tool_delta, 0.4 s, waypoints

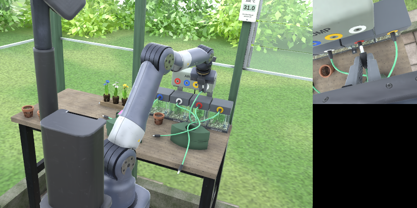R 263 506 1345, 16 89 43, 94 0 -35, 12. Base. Camera 746, 3 41 91, 100 -7 0

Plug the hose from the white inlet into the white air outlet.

R511502504500498500488 B500500500
